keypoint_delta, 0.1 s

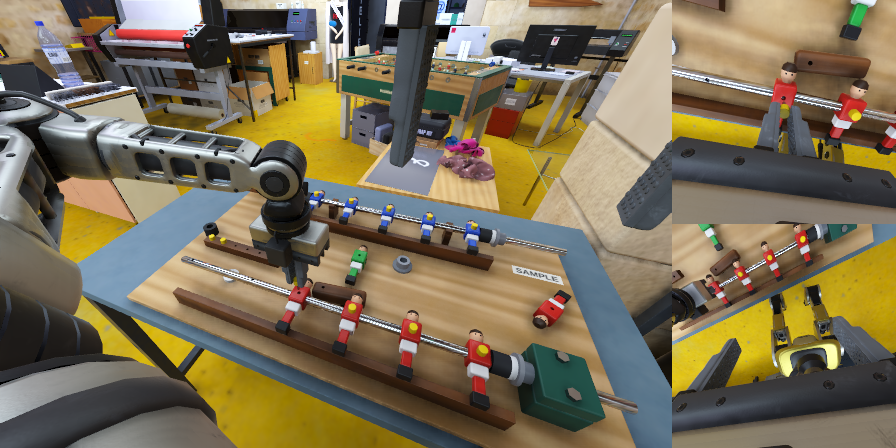R 96 67 134, 0 100 0, 84 0 -54, 110. L -70 361 296, 0 100 0, 94 0 -35, 11. Base. Head 33 39. Camera 484, 0 63 78, 100 0 0

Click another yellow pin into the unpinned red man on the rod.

R500500500 L500506500490501504510501496 B500500500 E500499
